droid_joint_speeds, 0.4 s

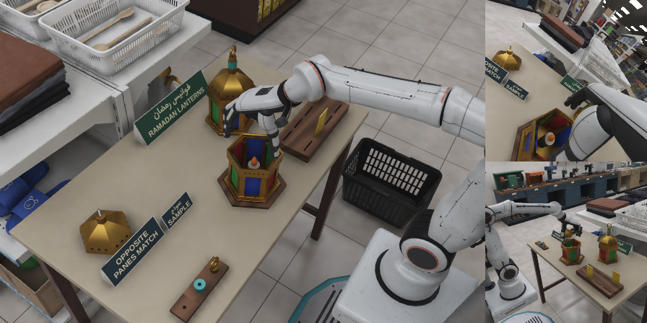R joints 2 -12 115 -9 47 -17, 566 10 188, -1 0 -100, 100 1 -1, 127, tips 22 -7 177, 33 140 179, 8 144 178, -14 57 94, -30 56 85. Torso joints 385. Base. Camera 155 743 1059, 34 -57 -75, -83 -56 5

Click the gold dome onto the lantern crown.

[-0.40, 0.32, -0.31, -0.26, -0.02, 0.45, 0.33, 0.000, 0.036, 0.000, 0.001, -0.033, 0.000, 0.002, -0.039, 0.000, 0.000, 0.000, 0.000, 0.000, 0.000, 0.000, 0.000, 0.000, 0.000, 0.000]
